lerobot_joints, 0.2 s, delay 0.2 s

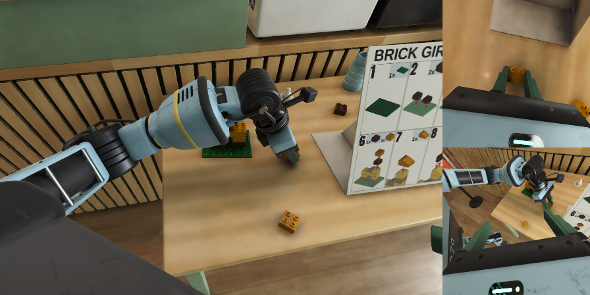R joints 87 38 -14 137 -82 90 8, 382 -114 275, 20 79 -57, 97 -25 -1, 110. L joints 90 20 -56 94 -121 79 -2, 588 16 26, 27 -45 -85, -86 -50 -1, 31. Torso joints 320. Base. Camera 212 32 436, 59 27 -76, 42 -91 0
{"right_j1.pos": 86.8, "right_j2.pos": 37.8, "right_j3.pos": -14.4, "right_j4.pos": 137.2, "right_j5.pos": -81.9, "right_j6.pos": 90.1, "right_j7.pos": 8.4, "right_grip.pos": 100, "left_j1.pos": 89.6, "left_j2.pos": 20.4, "left_j3.pos": -55.6, "left_j4.pos": 94.1, "left_j5.pos": -121.2, "left_j6.pos": 78.9, "left_j7.pos": -1.6, "left_grip.pos": 28, "t1.pos": 319.7, "forward.pos": 0.0, "left.pos": 0.0, "turn_left.pos": 0.0}

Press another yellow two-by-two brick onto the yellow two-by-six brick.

{"right_j1.pos": 86.8, "right_j2.pos": 37.8, "right_j3.pos": -14.4, "right_j4.pos": 137.2, "right_j5.pos": -81.9, "right_j6.pos": 90.1, "right_j7.pos": 8.5, "right_grip.pos": 100, "left_j1.pos": 89.7, "left_j2.pos": 29.8, "left_j3.pos": -50.9, "left_j4.pos": 107.8, "left_j5.pos": -114.4, "left_j6.pos": 85.5, "left_j7.pos": 1.5, "left_grip.pos": 0, "t1.pos": 319.7, "forward.pos": 0.0, "left.pos": -0.1, "turn_left.pos": 0.0}
